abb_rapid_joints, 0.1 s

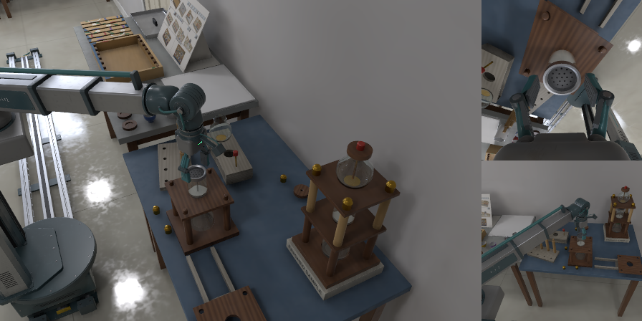R joints 47 98 147 149 0 -98 15, 561 -547 241, 0 0 -100, -89 -46 0, 70. Torso joints 587. Camera 297 -1339 1011, 34 66 -67, 89 -46 -1
MoveAbsJ [47.0,98.5,146.5,149.4,0.1,-98.3,15.4], vmax, fine, tool0;
g_MoveTo 70.0;
Set_torso [587.2];

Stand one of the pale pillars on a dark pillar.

MoveAbsJ [45.6,100.1,141.4,144.2,0.1,-100.0,16.7], vmax, fine, tool0;
